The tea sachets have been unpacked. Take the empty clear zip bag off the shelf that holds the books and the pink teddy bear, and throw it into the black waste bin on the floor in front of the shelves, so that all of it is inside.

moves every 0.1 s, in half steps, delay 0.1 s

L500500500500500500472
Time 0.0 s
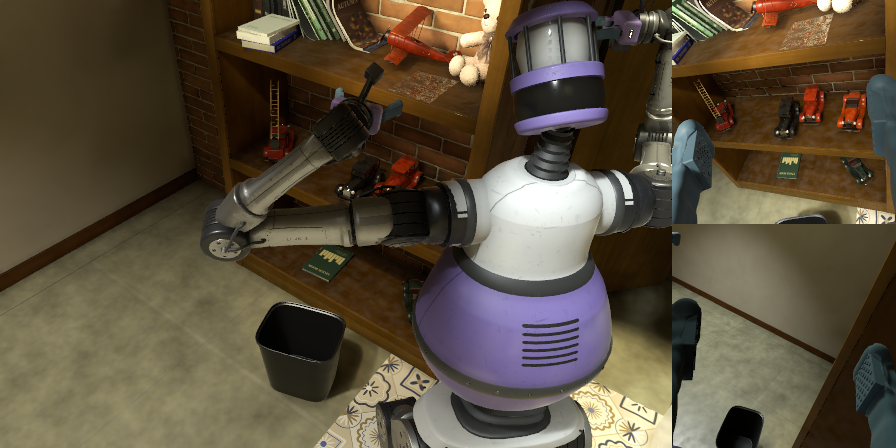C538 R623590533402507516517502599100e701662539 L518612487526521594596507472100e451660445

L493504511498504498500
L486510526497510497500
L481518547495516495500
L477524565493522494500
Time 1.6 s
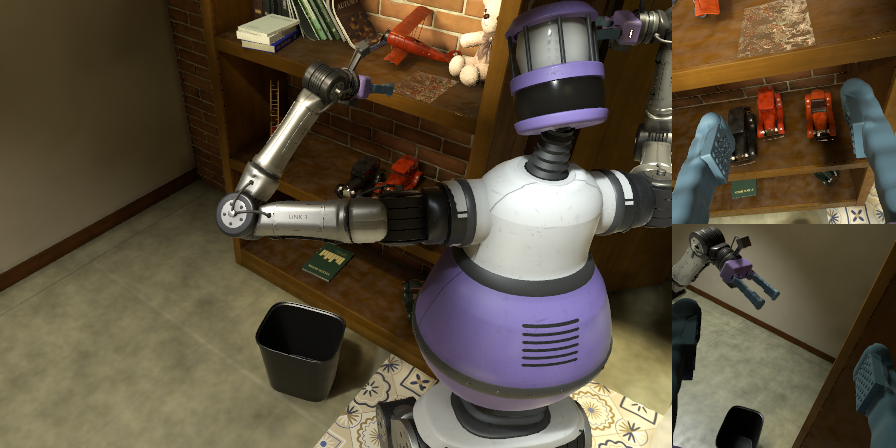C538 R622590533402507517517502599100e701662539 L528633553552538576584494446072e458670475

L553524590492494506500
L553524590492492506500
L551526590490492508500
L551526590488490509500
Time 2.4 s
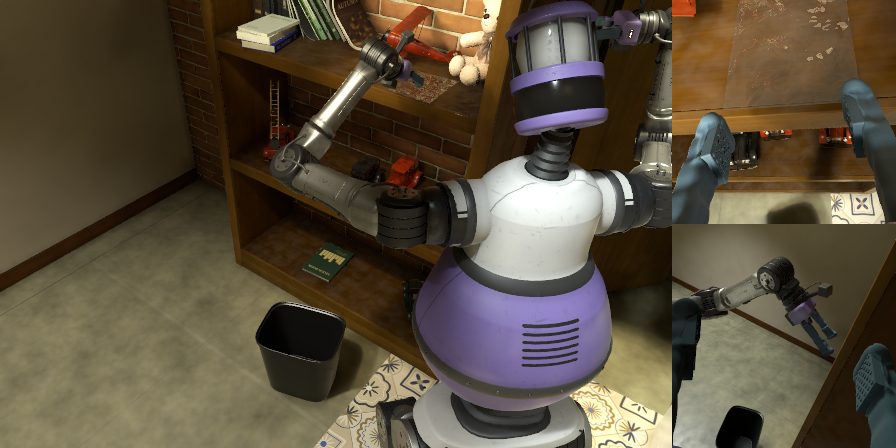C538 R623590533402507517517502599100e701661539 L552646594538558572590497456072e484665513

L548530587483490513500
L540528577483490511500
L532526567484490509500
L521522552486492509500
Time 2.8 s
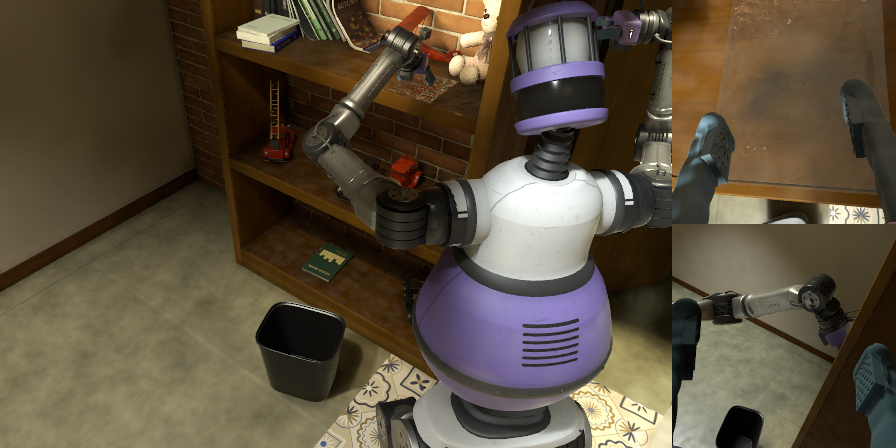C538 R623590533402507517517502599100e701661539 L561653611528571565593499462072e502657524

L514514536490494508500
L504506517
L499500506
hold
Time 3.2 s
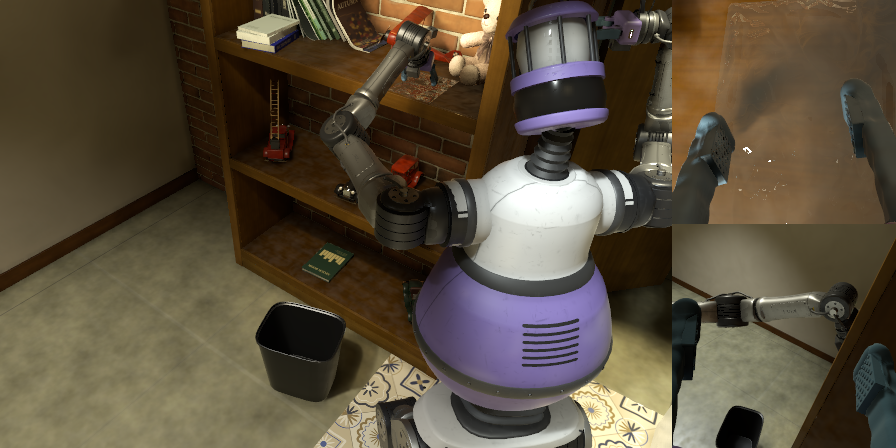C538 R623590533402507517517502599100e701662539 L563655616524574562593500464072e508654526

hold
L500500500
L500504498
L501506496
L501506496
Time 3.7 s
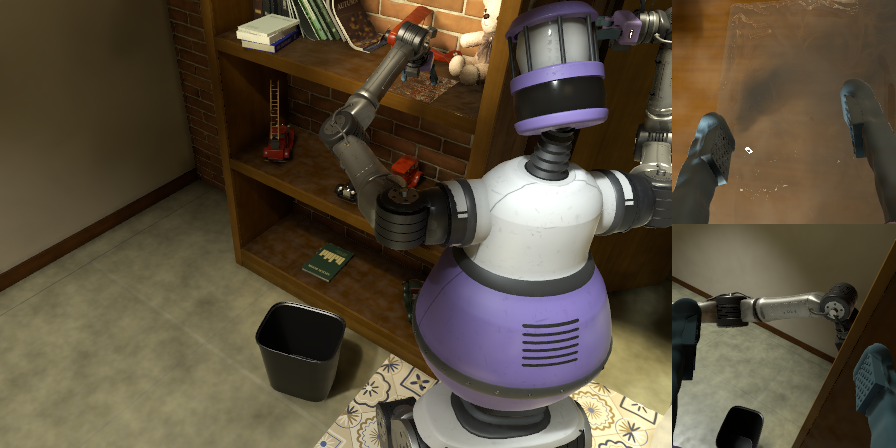C538 R623590533402507516517502599100e701662539 L563656616523574563594500465072e507654526

L501508496
L503508495
L503508497
L500508498
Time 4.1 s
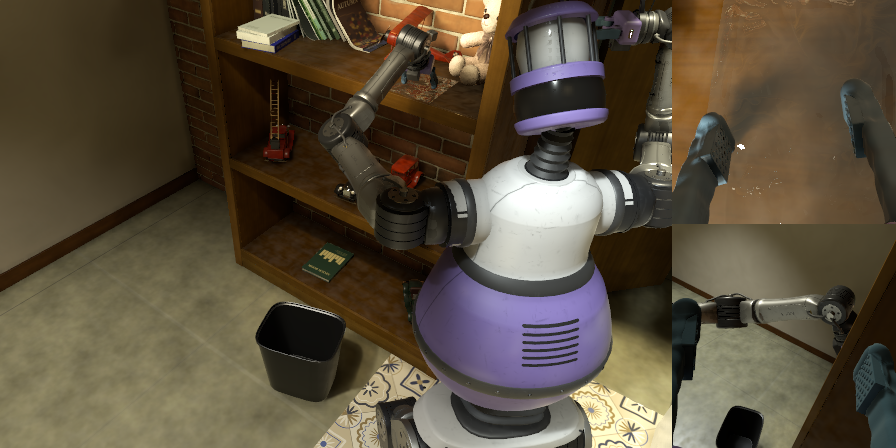C538 R623590533402507516517502599100e701662539 L564657615523574563594500465072e507656526

L500510498
L500510500
L500516500
L500500500
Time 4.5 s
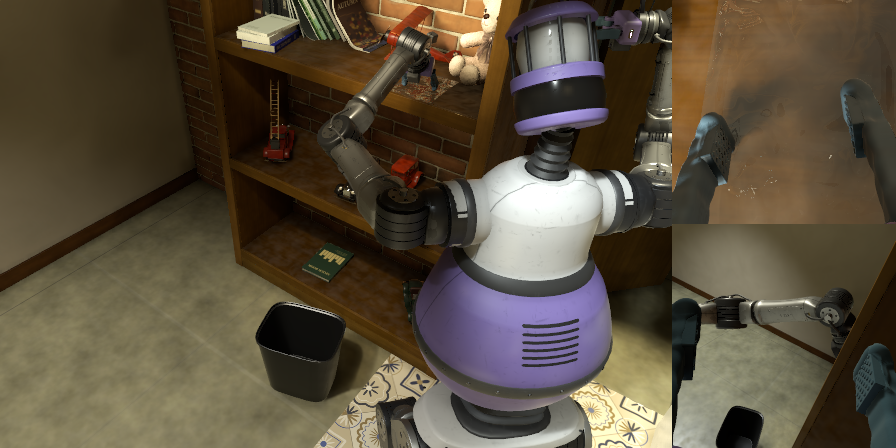C538 R623590533402507516517502599100e701662539 L564658614524574563594500465072e506657525

hold
hold
hold
hold
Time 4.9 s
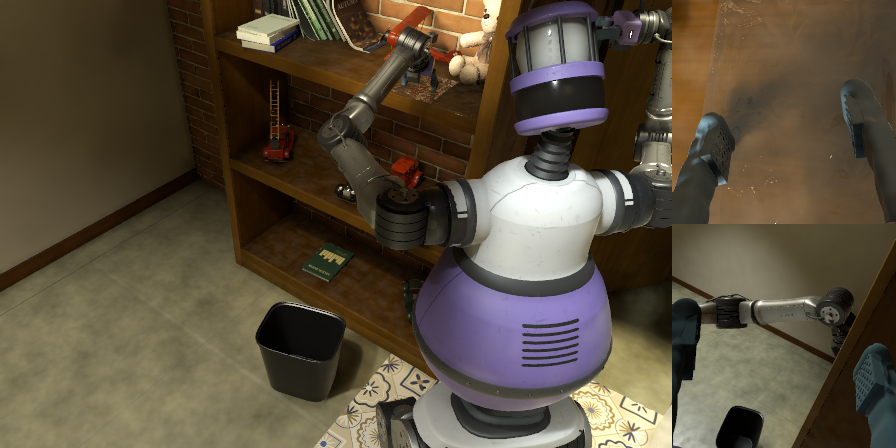C538 R623590533402507516517502599100e701662539 L564658614524574563594500465072e506656525

hold
L500504502500500500490
L500504502500500500490
L498506500500500500490
hold
L500508502498500502490
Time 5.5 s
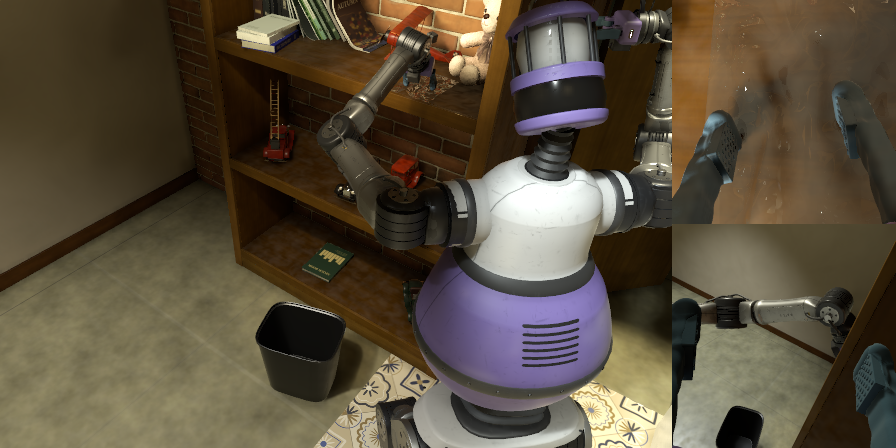C538 R623590533402507516517502599100e701662539 L564658614524574563593500465062e506656525

L500508502498500502490
L500508502498500500490
L498508502500500500490
L498508502500500500490
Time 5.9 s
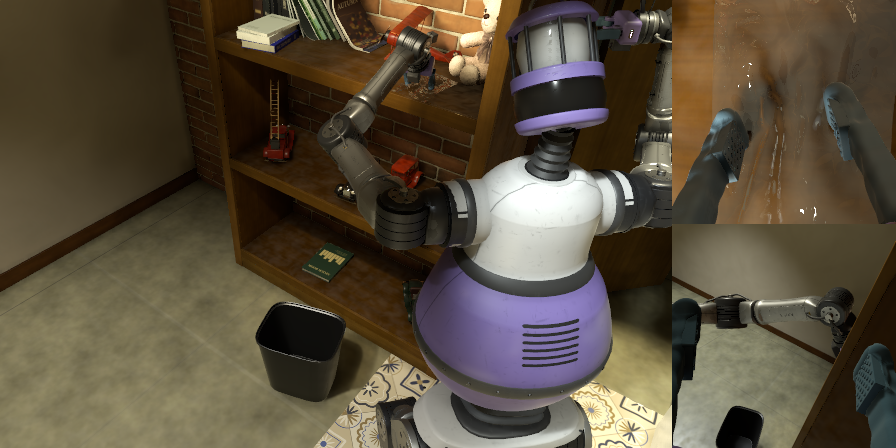C538 R623590533402507516517502599100e701662539 L563658614524574563593500464043e506656525

L500508502498500500490
L500508502498500502490
L502508500500500502490
L500508500500500500490
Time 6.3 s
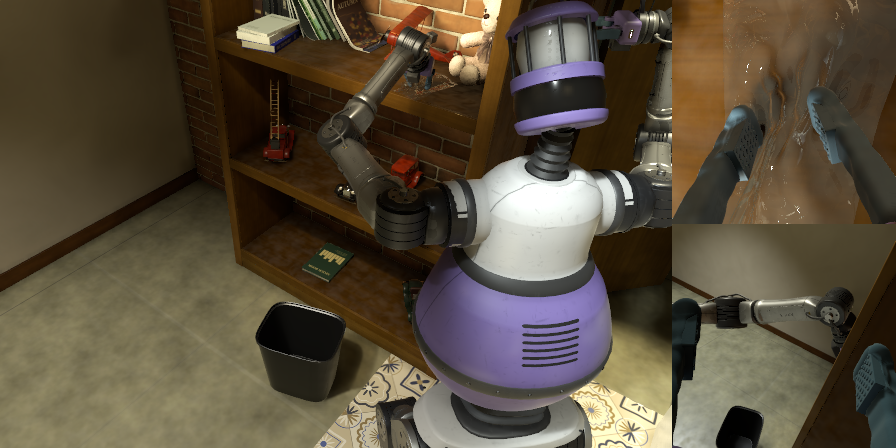C538 R623590533402507516517502599100e701662539 L564658614524574563593500464023e506656525

L498506502498498500490
L497506503498498500490
L500506502500500500493
L500506500500500500494
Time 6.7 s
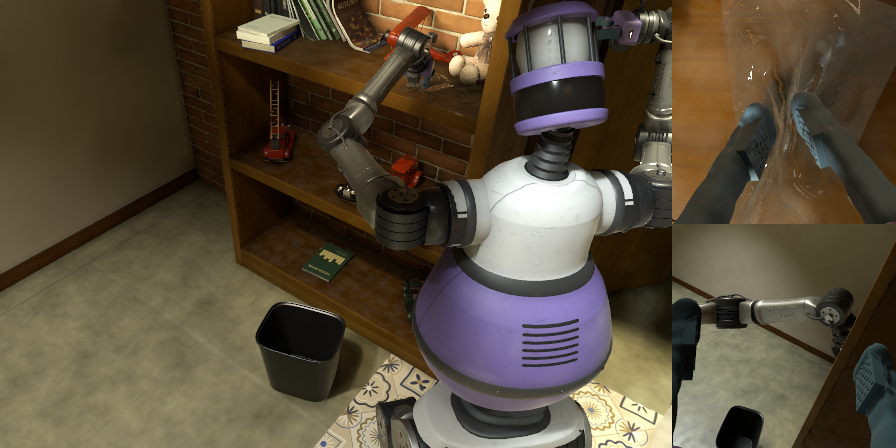C538 R623590533402507516517502599100e701662539 L563659614524574563594500465005e506656525

hold
L500504502500500500495
hold
L500492502
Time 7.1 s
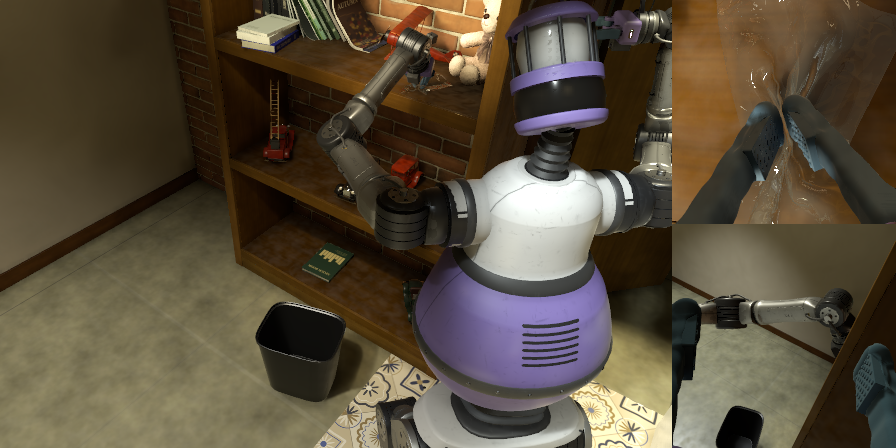C538 R623590533402507516517502599100e701662539 L564659614524574563594500465002e506657525

L500474500
L497450495
L492430490
L487430485
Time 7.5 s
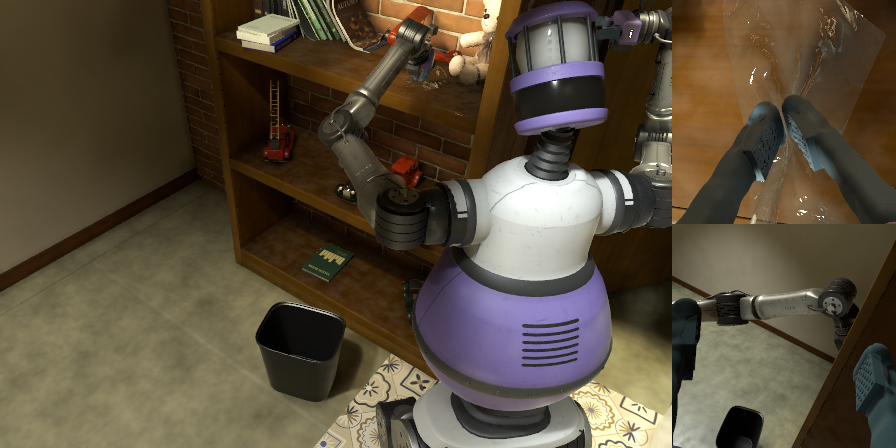C538 R623590533402507516517502599100e701662539 L563649614524574563594500465002e507650526

L486442480
L489466485
L495486495
hold
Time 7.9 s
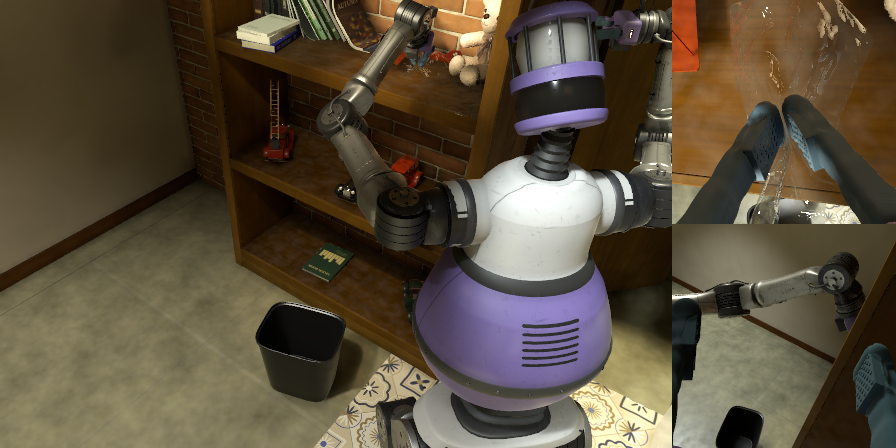C538 R623590533402507516517502599100e701662539 L560640610524574563594500465002e506646525

hold
hold
hold
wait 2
L487498485498496502500
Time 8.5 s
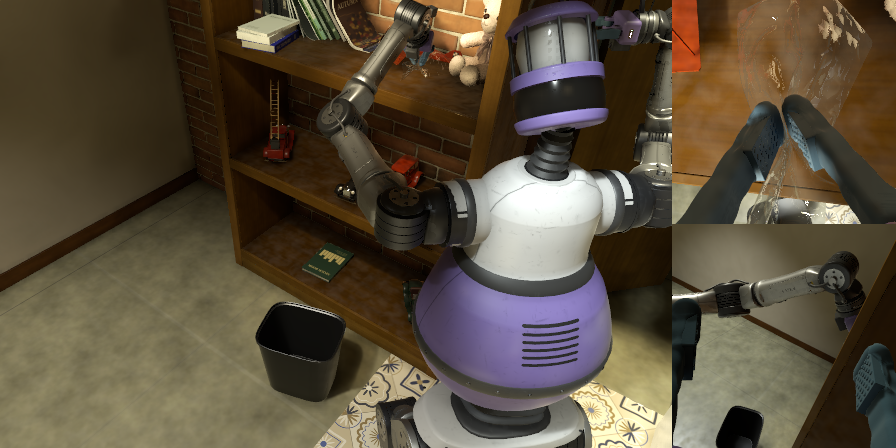C538 R623590533402507516517502599100e701662539 L560640611524574563594500465002e506646525

L471496467498490502500
L453496453498486502500
L441498442495484503500
L429504435493482503500
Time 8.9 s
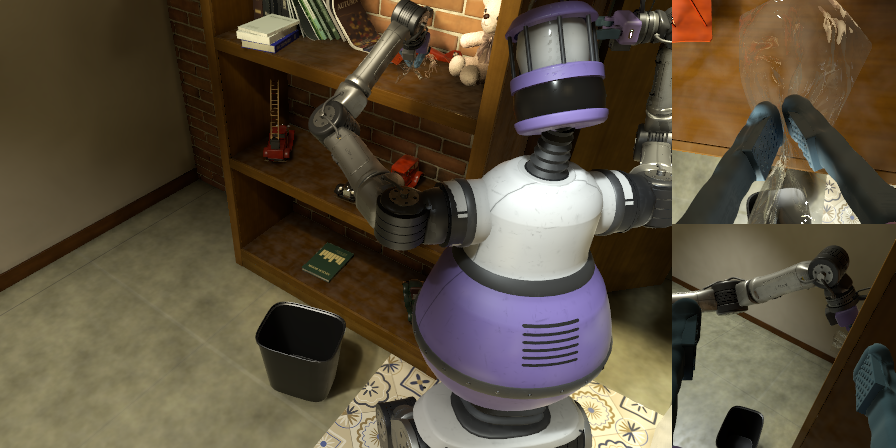C538 R623590533402507516517502599100e701662539 L553639602517575564596501473002e497647521

L421512431493478503500
L417522434494478501500e439526464
L416530438494478501500
L416544444494478501500e430520445
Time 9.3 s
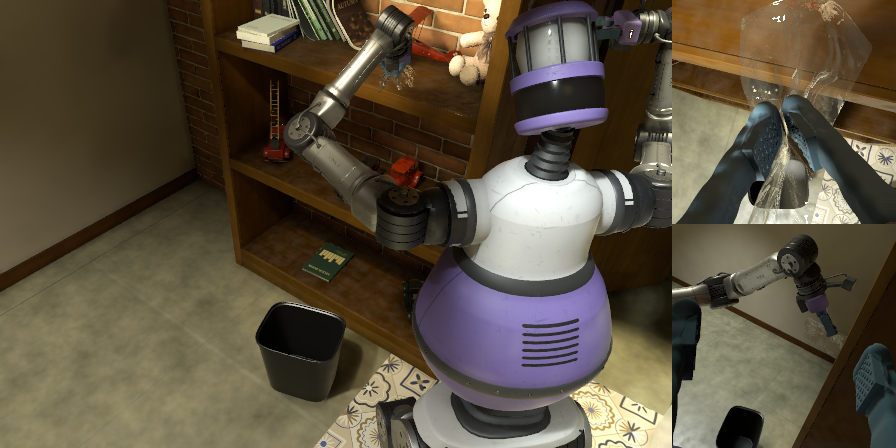C538 R623590533402507516517502599100e701662539 L535643587507577563599501488002e483652512

L419556449494480501500e430514437
L424566454494480499500e438528437
L431574462494480499500e448534439
L437582469494482499500
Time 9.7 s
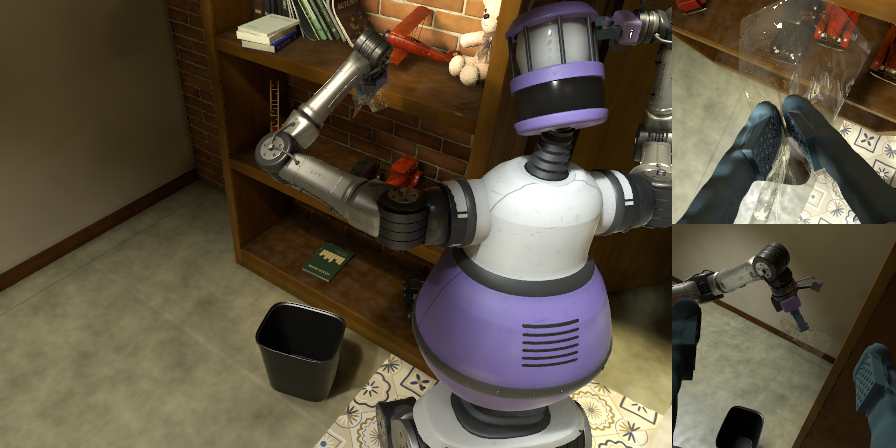C538 R623590533402507516517502599100e701662539 L518656576497579561600501504002e469658498

L443588473496482499500
L448594478496482499500
L453596481496482499500
L458598484496482499500
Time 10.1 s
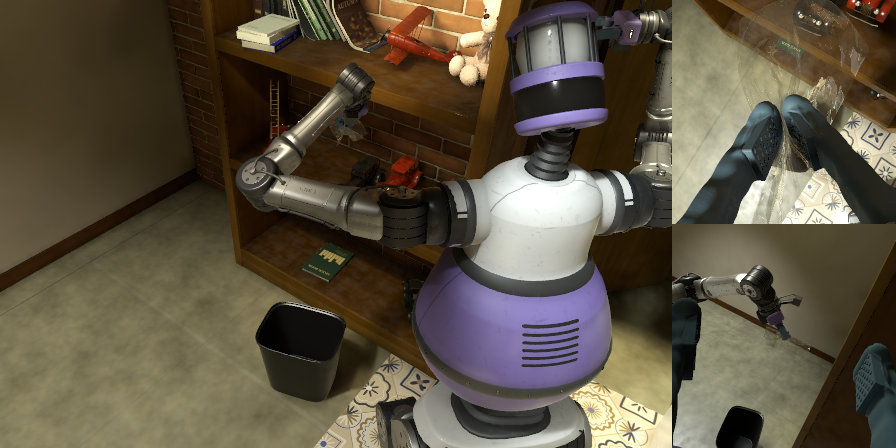C538 R623590533402507516517502599100e701662539 L506676571489581557598500518002e461666485

L462600487496482499500
L464602488498484500500
L468602489498484500500
L471602491498484500500
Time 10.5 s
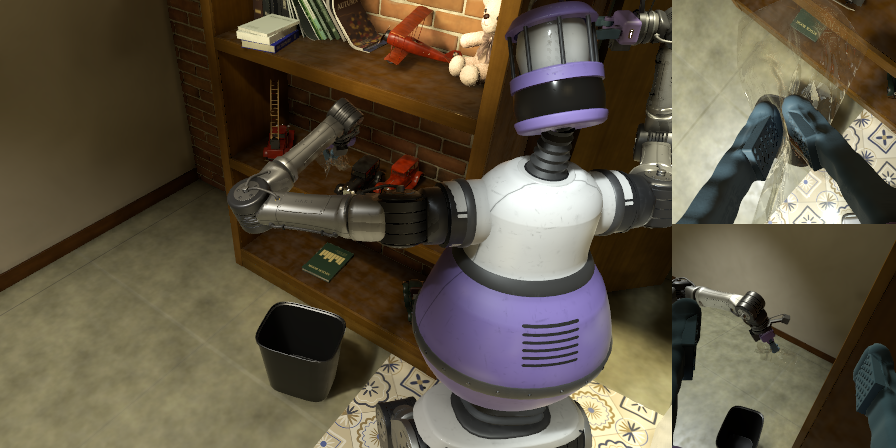C538 R623590533402507516517502599100e701662539 L497699568483583554595500531002e459673476

L473604494500482500500
L477604493500482500500
L477604493498484500500
L479604493498484500500e508526494
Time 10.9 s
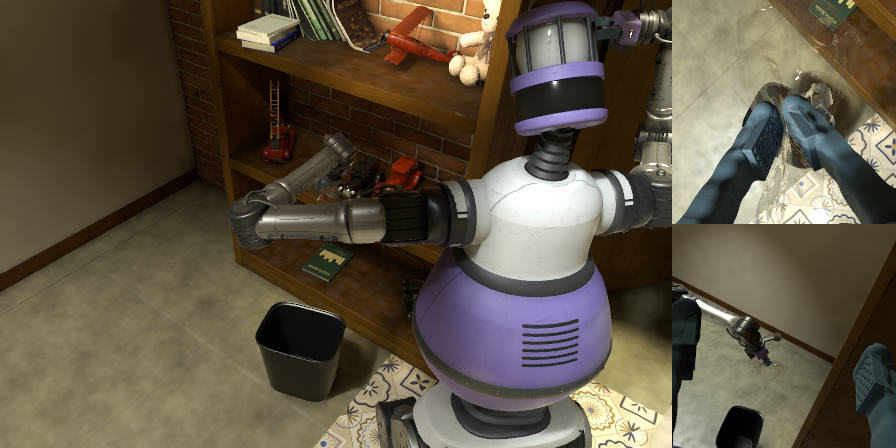C538 R623590533402507516517502599100e701662539 L492722566476583550590500543002e459680472

L479604493500484500500
L481604494502484502500
L481606492500484502500
L481606492500484500500
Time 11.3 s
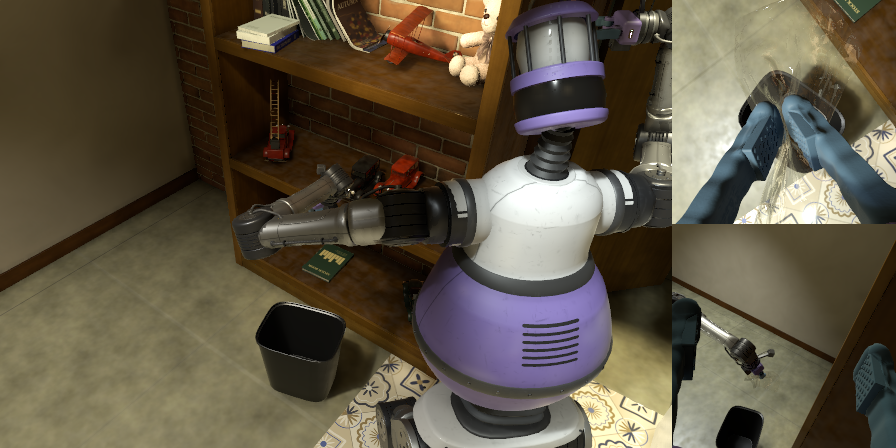C538 R623590533402507516517502599100e701662539 L487746564470583546584501554002e463687472

L483606494502484500500
L485604493502484500500
L484604490502484502500e531542509
L484604490502484502500e534542512
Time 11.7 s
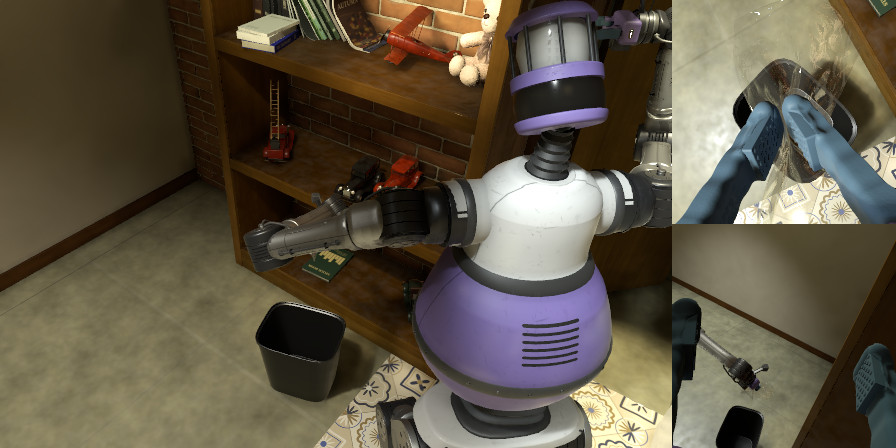C538 R623590533402507516517502599100e701661539 L483770563464583542577501564002e469697473

L484606490502484500500e534534520
L484606488502484500500e532518538
L484604490502484502500e536510551
L482602488502484502500e546518551
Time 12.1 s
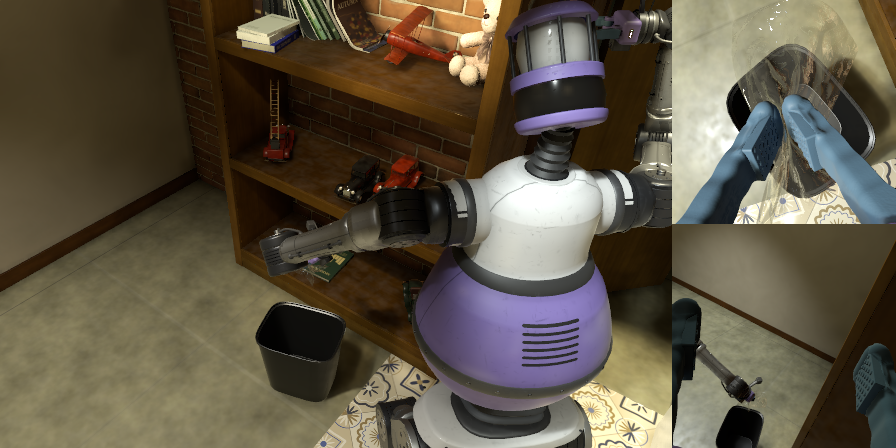C538 R623590533402507517517502599100e701662539 L479794560458582538568501573002e477703481

L481600485503484503500e558528542
L483590486503486503500e566536533
L487578487502488502500e570540524
L491562488502490500500e565534519
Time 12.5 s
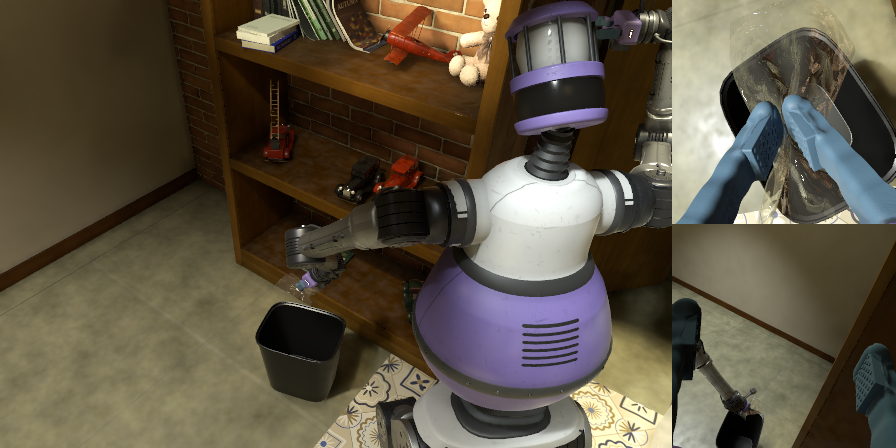C538 R623590533402507516517502599100e701661539 L475815557452580535559501581002e492710489

L494544490502492500500e554524514
L497522497
hold
hold
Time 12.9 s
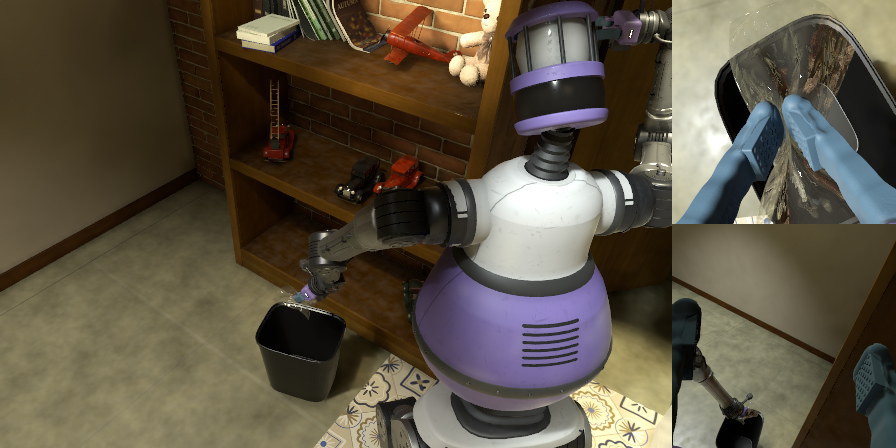C538 R623590533402507516517502599100e701662539 L474823556450580533556500583002e499714491

hold
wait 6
R500504500 L498504498
R500514500e500514500 L498514500e500512500
R500526500e500526500 L502526500e496526501
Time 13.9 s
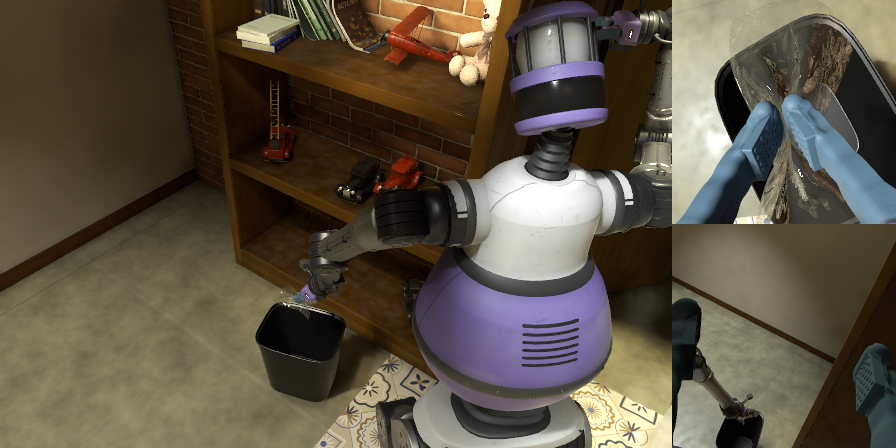C538 R623591533402507516517502599100e701663539 L474824556450580533555500583002e500715491

R500536502e500536502 L502536500e496536501
R500544500e500544500 L498544500e508544502
R500550500e502550498 L500550500e520548502
R500548500e503548497 L502548500e518548502
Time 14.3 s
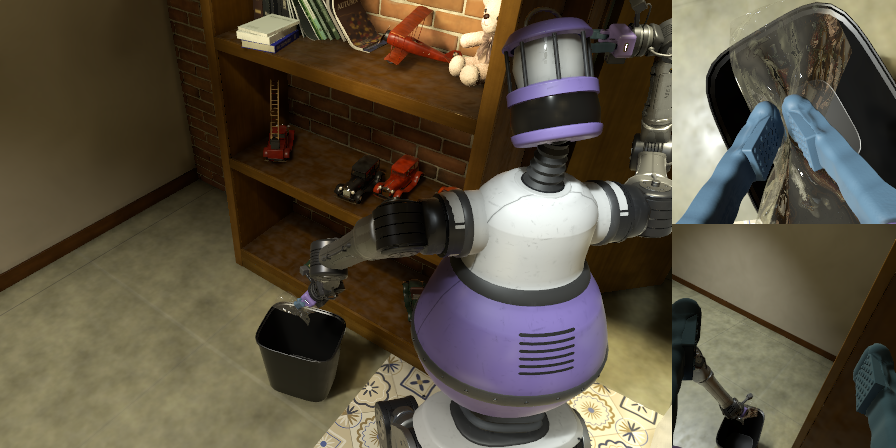C538 R623600533402507516517502599100e701673538 L474833556450580533555501583002e502725491

R500538500e500538500 L500540500e502540500
R500536500e500536500 L498536500e496538499
R500540500e500540500 L500538500e502540500
R500538500e500538500 L500538500e502538500
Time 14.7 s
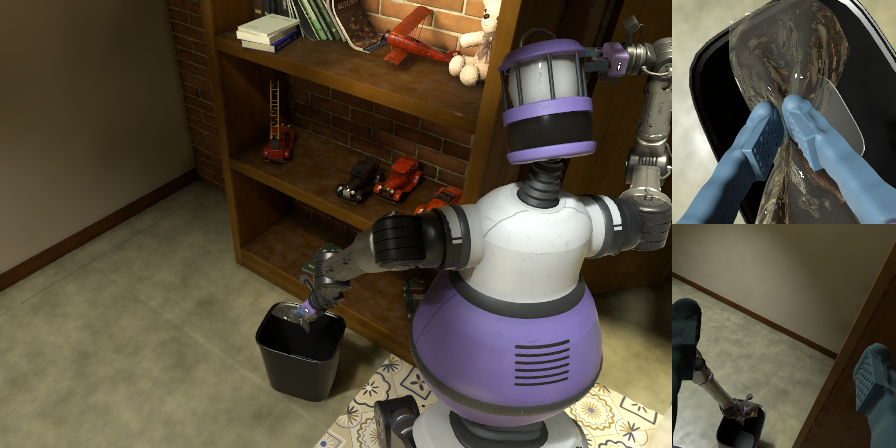C538 R623609533402507516517502599100e701682538 L474842556450580533555500583002e502734491

R500534500e500534502 L500536500e496536501
R500536500e500536500 L500538500e496538501
R500540500e500540500 L500540500e498540500
R500542500e500542500 L500540500e502542500
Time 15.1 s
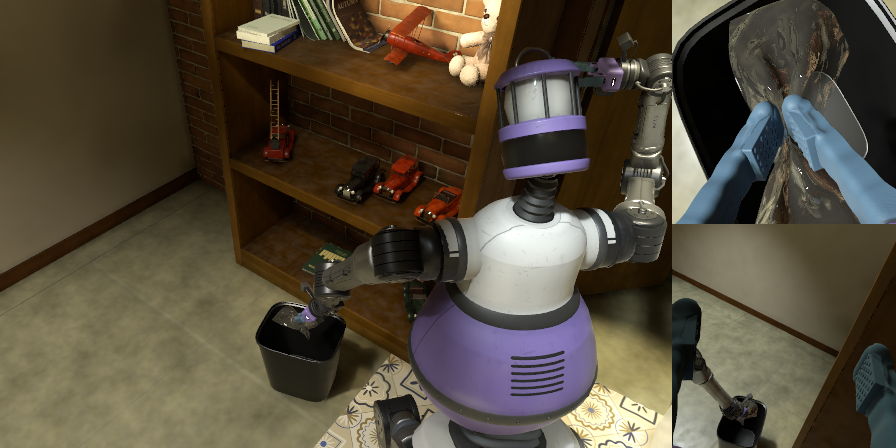C538 R623618533402507516517502599100e701690538 L474851556450580533555501583002e502742491

R500540500e500540500 L500538500e500540500
R500538500e500538500 L500538500e498538500
R500538500e500538500 L500538500e498538500
R500536500e500536500 L500538500e498538500
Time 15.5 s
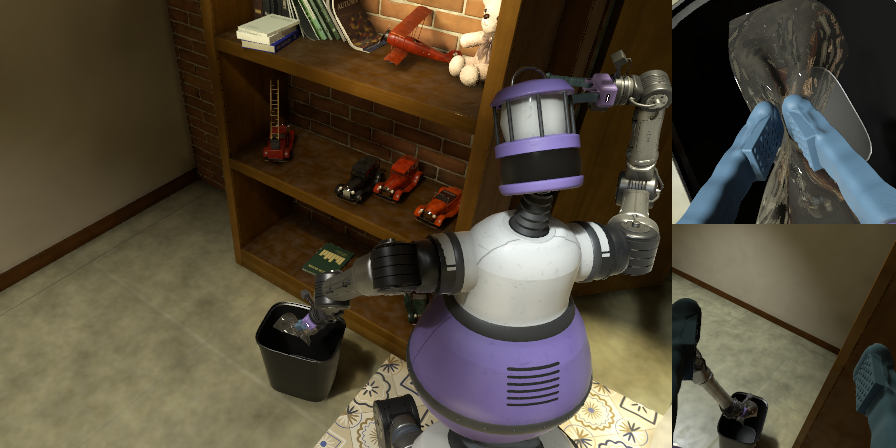C538 R623627533402507516517502599100e701699538 L474860556450580533555501583002e502751491

R500532500e498532502 L500534500e490536500
R500526500e497526503 L500526500e478528499
R500514500 L500514502e484516498
Le496504499
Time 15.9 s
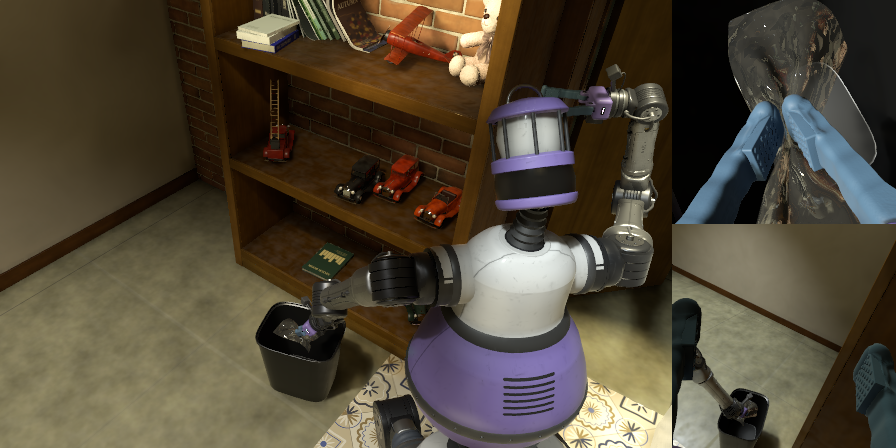C538 R623634533402507516517503599100e701705539 L474866556450580533556501583002e499757491

L500498500
hold
hold
L500502500
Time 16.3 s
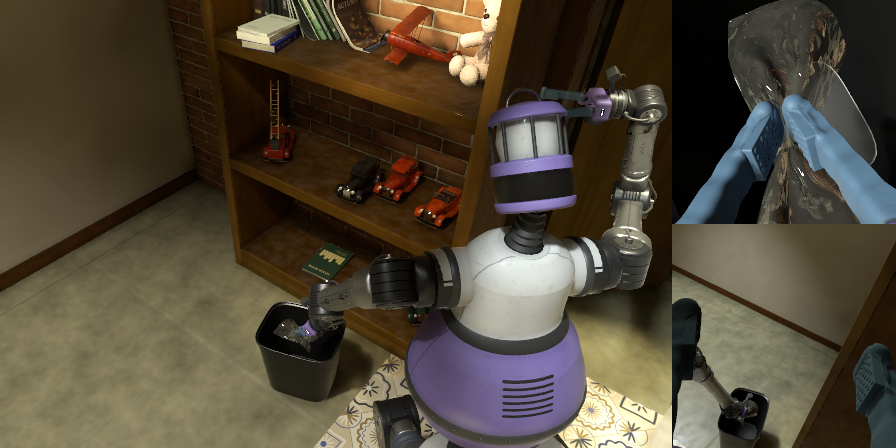C538 R623633533402507516517502599100e701705539 L474866556450580533555501583002e499757491

L500502500500500500540
L500500500500500500540
L500500500500500500540
L500500500500500500540
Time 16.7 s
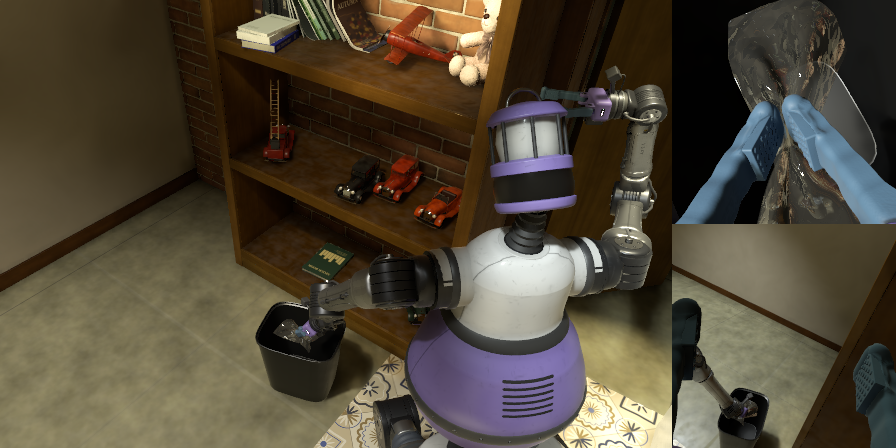C538 R623633533402507516517502599100e701705539 L474866556450580533556501583016e499757491

L500500500500500500539
hold
hold
hold
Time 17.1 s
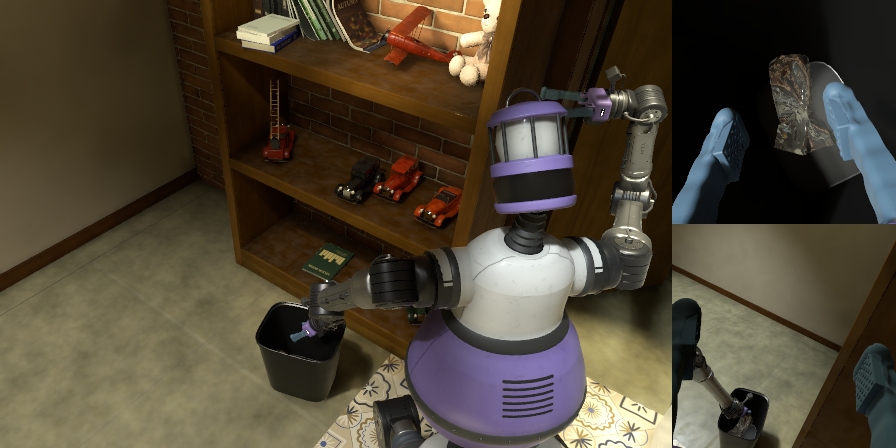C538 R623633533402507516517502599100e701705539 L474866556450580533556501583055e499757491

L502488500500500500540
L502468498500500500540e456470502
L501440496500500500530e430448501
L502416492e416436491
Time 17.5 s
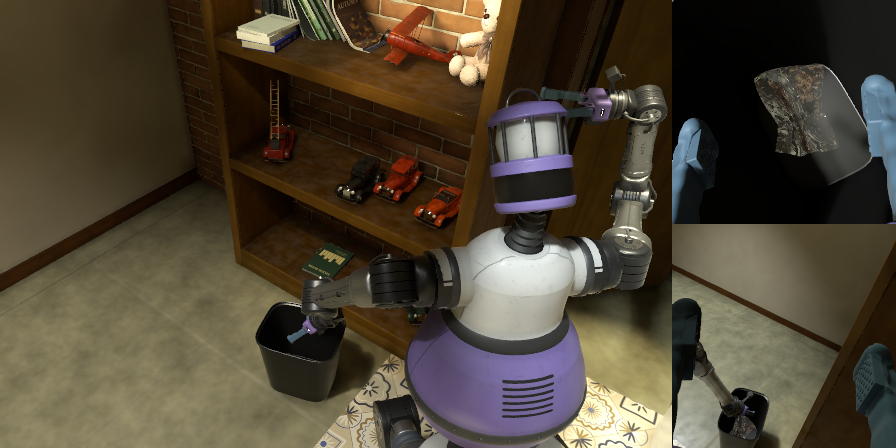C538 R623633533402507516517503599100e701705539 L474859555449580533556500583096e489750491

L502400492
L501396494
L501408496
L501430496
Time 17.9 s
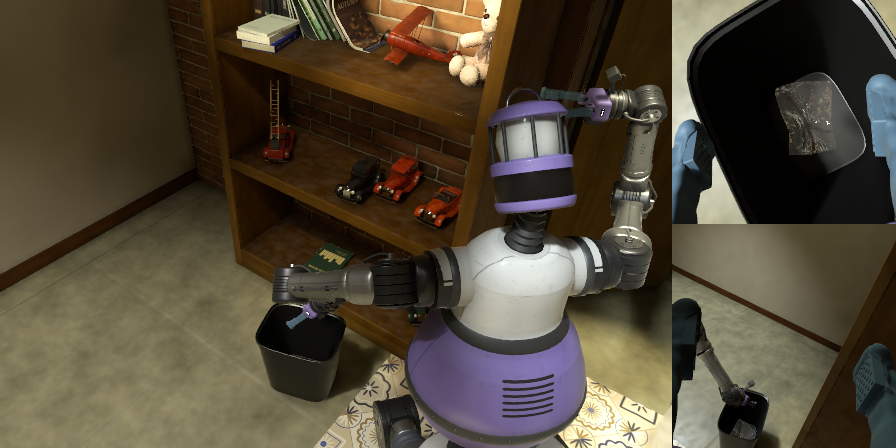C538 R623633533402507516517502599100e701705539 L475837554450580533556500583100e473737486

L500456498
L500482500
hold
hold
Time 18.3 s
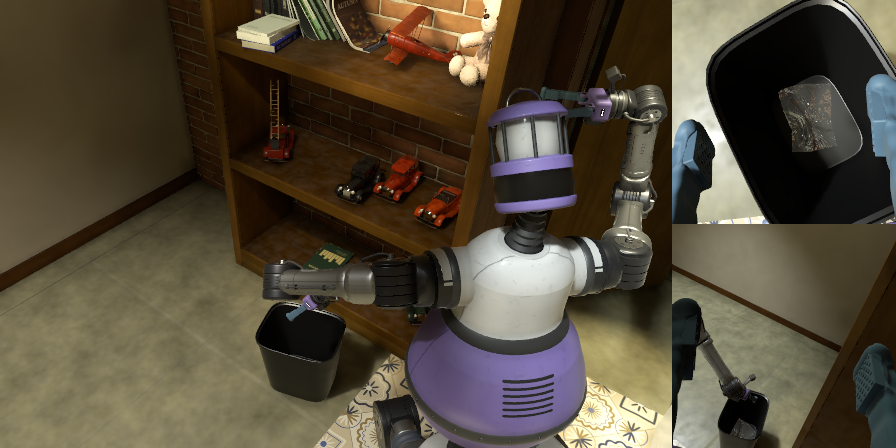C538 R623634533402507516517502599100e701705539 L475831554450580533556501583100e470734485

hold
hold
hold
hold
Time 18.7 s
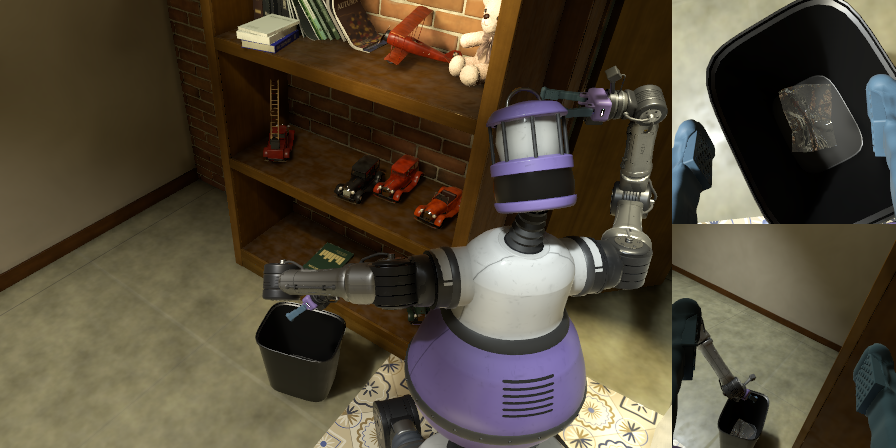C538 R623634533402507516517502599100e701705539 L475831554450580533556501583100e471734485

hold
hold
hold
hold
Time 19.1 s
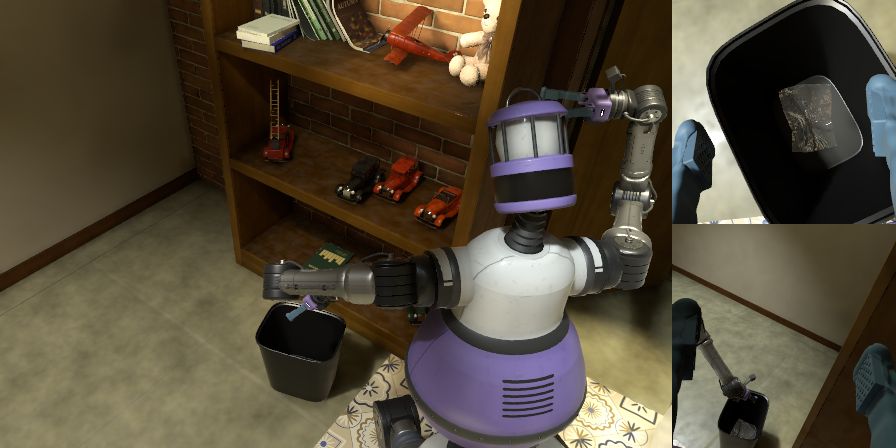C538 R623634533402507516517502599100e701705539 L475831554450580533555501583100e471734485

done
